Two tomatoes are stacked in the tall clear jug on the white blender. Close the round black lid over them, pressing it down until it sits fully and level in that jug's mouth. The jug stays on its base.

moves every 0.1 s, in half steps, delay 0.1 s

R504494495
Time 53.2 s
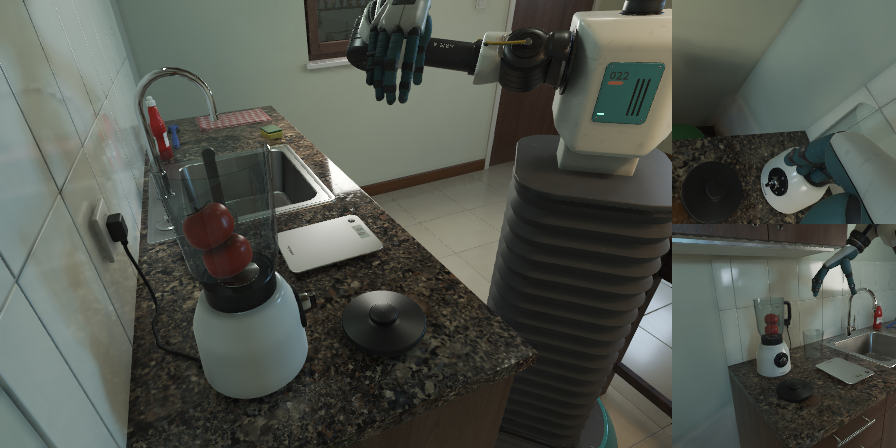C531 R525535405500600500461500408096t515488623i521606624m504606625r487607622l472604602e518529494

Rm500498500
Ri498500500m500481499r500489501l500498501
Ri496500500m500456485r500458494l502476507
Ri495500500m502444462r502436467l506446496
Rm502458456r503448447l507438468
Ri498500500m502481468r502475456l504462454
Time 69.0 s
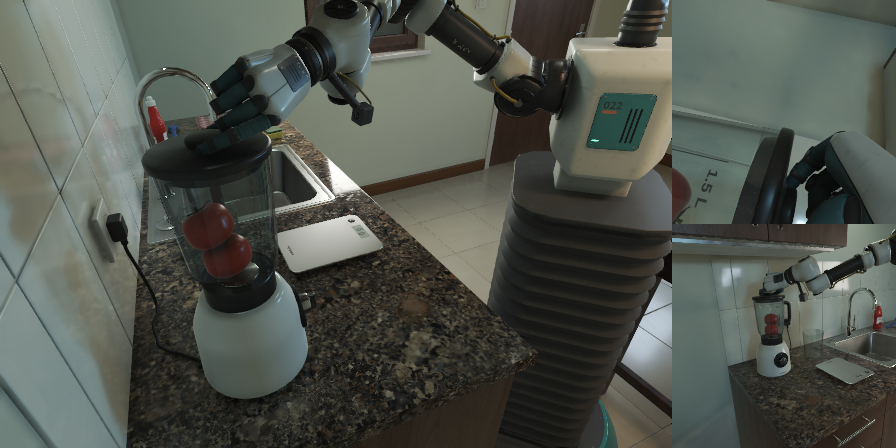C531 R461538360412546488509491401026t507522623i513580625m506545563r490542556l478542551e527502463

R500508494t500499500i500501500
R502500494t499498500i499504500
R503490497509498499500t500496500i500506500
R506480496513500500500t505480500i501517500m500499505r500500503l500498504
R516472497519500501500t508473500i502523499m500498507r500499504l500499503
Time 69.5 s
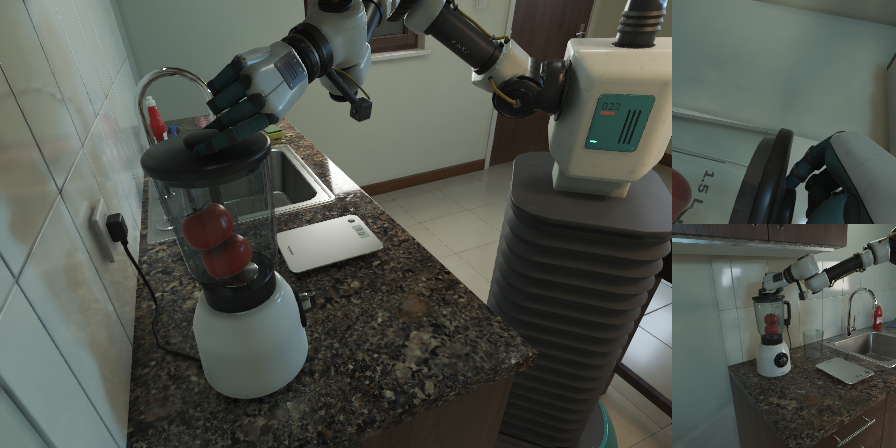C531 R460538359413548489510494401033t507516623i513584625m506545563r490542556l478542551e529499462

R530470500521500501500t507481500i501514500m500498507r500498507l501498506
R549474506515498501500t504494500i501499500m500499507r500499504l501500503
R562480511t502502501r500500504l500500503
R580482521500492500500t501503501r500500502l500500502
R595482527500484500500r500499503
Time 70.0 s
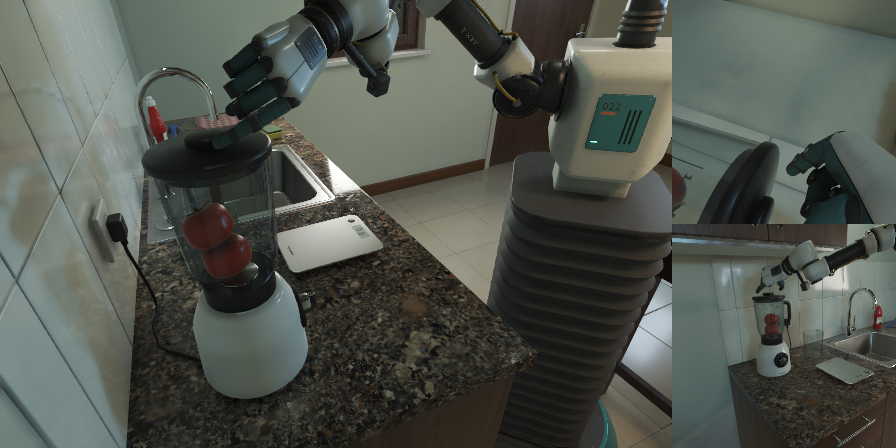C531 R468533360413549494510505401059t514496624i515597625m506543573r490541563l479540557e535493461

R601482532500480500500m500500501r500500502
R598486530500482500500r500500502l500500501
R582490526500486500500
R561492519500490500500
R534494511500494500500l501499501
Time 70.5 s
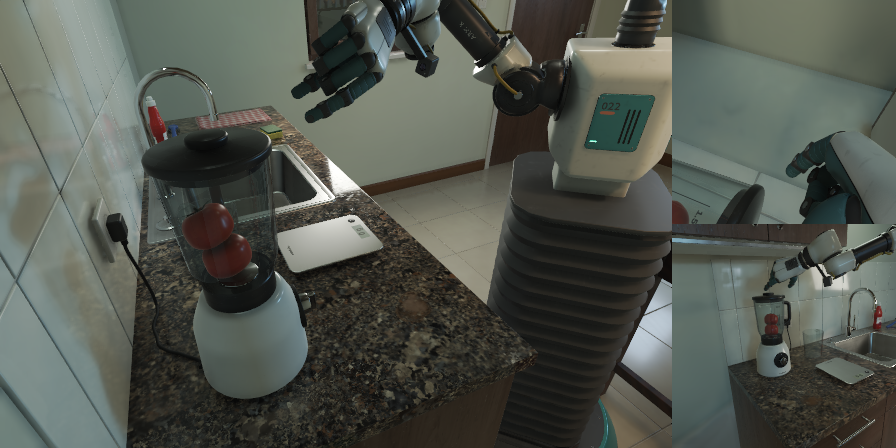C531 R490529367414548481524505403057t515498625i515596625m506543574r490541566l478540559e537493477

hold
R503498499
hold
hold
R504498500
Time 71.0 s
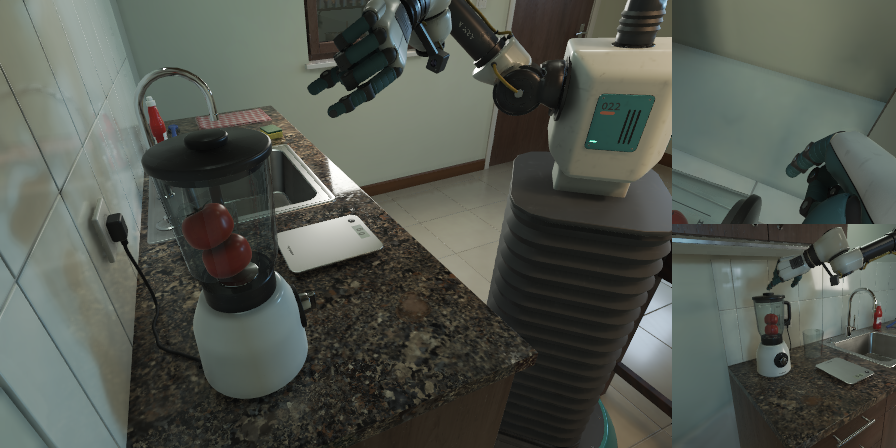C531 R494529368415548479526505404057t515498625i515596625m506543574r490541566l479539560e537493480

hold
hold
hold
hold
R503496499
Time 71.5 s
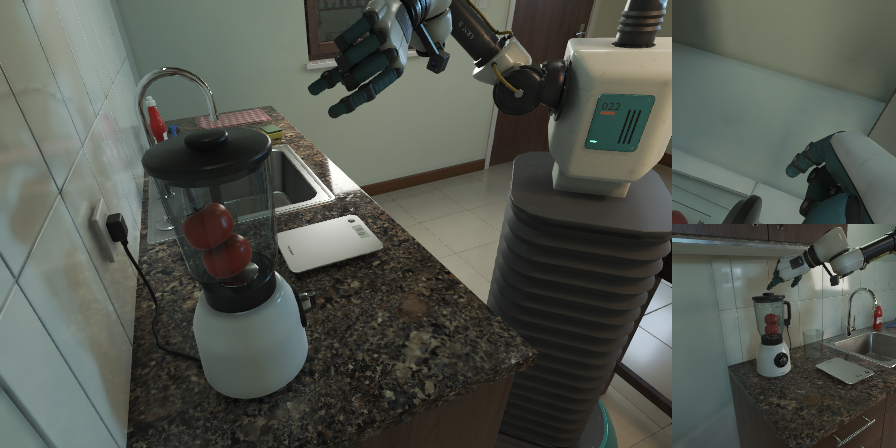C531 R495529368415548479526505404057t515498625i515596625m506543574r490541566l479539560e537493480

hold
hold
hold
hold
hold
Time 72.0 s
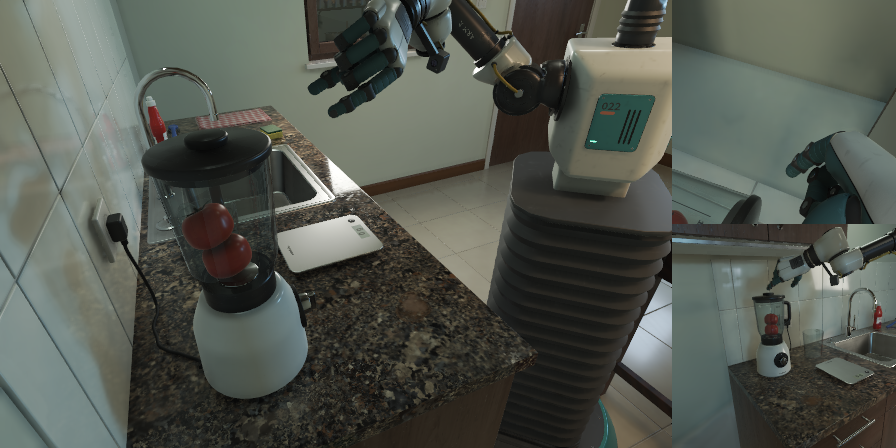C531 R494529368415548479526505404057t515498625i515596625m506543574r490541566l479539560e537493480

done
